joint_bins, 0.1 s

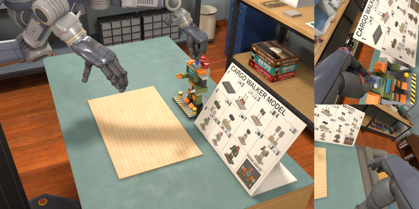R joints -66 83 51 102 -71 -97 -26, 482 -62 412, 0 0 -100, 100 0 0, 96, tips 15 -12 123, 21 106 124, 4 106 125, -13 107 122, -28 104 102. L joints 49 89 -94 38 110 -53 -31, 669 447 250, 1 0 -100, -97 23 -1, 0, tips 15 -38 124, 16 -54 125, 6 -43 75, -10 -40 66, -21 -39 60. Torso joints 697. Base. Camera 828 -809 914, -20 78 -59, 97 25 -1

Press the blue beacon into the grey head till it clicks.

128 128 128 127 128 128 128 255 128 128 128 128 128 128 128 128 128 128 128 128 128 128 128 128 127 128 127 128 128 127 1 128 128 128 128 128 128 128 128 128 128 128 128 128 128 128 128 128 128 128
